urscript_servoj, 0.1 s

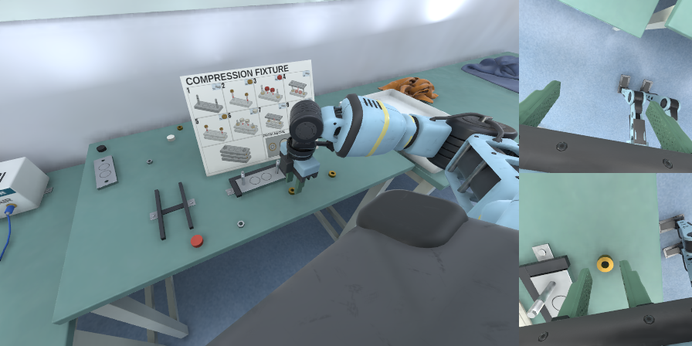R joints 89 67 -66 117 78 -93 -33, 439 -339 39, 1 -1 -100, -99 16 -1, 37. L joints 127 85 -83 134 -78 101 -130, 339 371 173, 0 0 -100, 0 -100 0, 110. Torso joints 393. Base. Head -34 46. Camera 185 -45 477, 57 -39 -72, -56 -83 0
servoj([1.5573, 1.1608, -1.1546, 2.0446, 1.3690, -1.6177, -0.5708]) # right
rq_move(170) # right
servoj([2.2222, 1.4901, -1.4547, 2.3354, -1.3645, 1.7605, -2.2757]) # left
rq_move(0) # left
set_torso([0.393])
set_base([0.000, 0.000, 0.0000])
set_head([-0.5987, 0.8076])

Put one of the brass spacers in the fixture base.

servoj([1.5249, 1.1561, -1.1682, 2.0367, 1.3329, -1.5835, -0.5721]) # right
